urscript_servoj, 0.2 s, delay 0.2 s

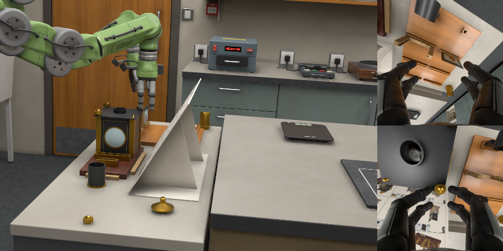R joints -47 52 9 45 131 133 77, 495 242 170, 0 0 -100, -17 99 0, 31, tips 18 -23 146, 18 24 147, -18 23 146, -18 -23 146. L joints 39 -12 64 70 60 -144 -48, 439 468 172, 18 8 -98, -38 92 0, 93, tips 18 54 147, 18 -54 146, -18 -54 147, -18 54 147. Torso joints 763. Base. Camera 768 -1437 543, -7 97 -25, 99 9 6
servoj([-0.8147, 0.9097, 0.1520, 0.7817, 2.2809, 2.3296, 1.3516]) # right
rq_move(192) # right
set_thumb([0.018, -0.023, 0.146]) # right
set_index([0.018, 0.024, 0.147]) # right
set_middle([-0.018, 0.023, 0.146]) # right
set_ring([-0.018, -0.023, 0.146]) # right
servoj([0.6751, -0.2084, 1.1128, 1.2233, 1.0459, -2.5051, -0.8410]) # left
rq_move(67) # left
set_thumb([0.018, 0.054, 0.147]) # left
set_index([0.018, -0.054, 0.146]) # left
set_middle([-0.018, -0.054, 0.147]) # left
set_ring([-0.018, 0.054, 0.147]) # left
set_torso([0.763])
set_base([0.000, 0.000, 0.0000])

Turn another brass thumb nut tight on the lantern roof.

servoj([-0.8280, 0.9200, 0.1742, 0.7148, 2.3132, 2.2793, 0.9042]) # right
set_thumb([0.018, -0.024, 0.146]) # right
set_index([0.018, 0.023, 0.146]) # right
set_ring([-0.018, -0.023, 0.147]) # right
set_index([0.018, -0.055, 0.146]) # left
set_middle([-0.018, -0.055, 0.147]) # left
set_ring([-0.018, 0.055, 0.147]) # left
set_base([0.000, 0.000, -0.0001])
